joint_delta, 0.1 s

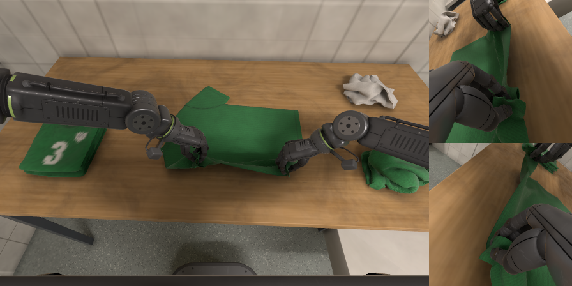R joints 65 67 -89 108 108 -51 -54, 403 -215 859, -13 1 -99, 14 99 -1, 0, tips 13 39 102, 19 51 105, 4 50 105, -11 45 102, -23 46 92. L joints 98 41 -121 116 92 -30 -2, 414 53 907, -11 2 -99, -29 96 5, 1, tips 15 -38 102, 20 -51 105, 3 -51 105, -11 -46 103, -24 -47 92. Torso joints 736. Base. Head 0 55. Camera 126 -1 1395, 57 0 -82, 0 -100 0

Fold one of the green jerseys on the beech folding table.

R508483507464524470488501t504522487i498483493m500492497r500500500l500500500 L482485540435612463379499t501477487i497517493m501508497r500500500l500501500 B500500500
